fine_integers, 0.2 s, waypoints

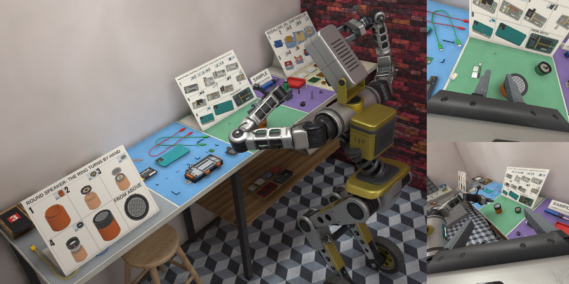R 325 -286 365, 47 82 -34, 87 -50 0, 110. L 481 144 120, 78 7 -62, 8 -100 -1, 32. Base. Camera -895 1369 1125, 69 -49 -53, -64 -76 -13
32524,-28632,36477,-18908,-10925,-13332,11000,48140,14391,11960,-27893,-1115,-13475,3200,0,0,0

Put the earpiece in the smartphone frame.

32523,-28654,36496,-18902,-10917,-13328,11000,48456,8782,11868,-28509,506,-13544,3200,0,3,-1
